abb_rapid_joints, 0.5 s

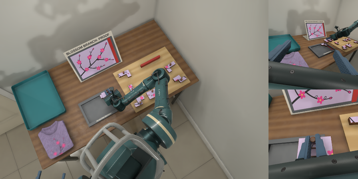R joints 69 48 -109 120 4 -75 -75, 482 -192 101, 79 -8 -61, -10 -99 0, 13. L joints -32 14 61 131 -59 84 -67, 261 326 287, 67 -74 -8, -74 -66 -11, 110. Torso joints 415. Base. Camera 37 -42 1349, 25 -23 -94, -67 -74 0
T_ROB_R: MoveAbsJ [69.0,47.6,-108.6,119.9,4.1,-74.8,-75.4], vmax, fine, tool0;
T_ROB_R: g_MoveTo 12.7;
T_ROB_L: MoveAbsJ [-32.1,14.2,60.6,131.0,-58.7,84.0,-66.8], vmax, fine, tool0;
T_ROB_L: g_MoveTo 110.0;
Set_torso [414.9];
Set_base [0.0,0.0,0.0];

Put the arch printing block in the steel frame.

T_ROB_R: MoveAbsJ [68.7,26.2,-103.9,106.0,11.4,-80.7,-77.2], vmax, fine, tool0;
T_ROB_R: g_MoveTo 0.0;
T_ROB_L: MoveAbsJ [-32.1,14.2,60.6,131.1,-58.7,84.0,-66.8], vmax, fine, tool0;
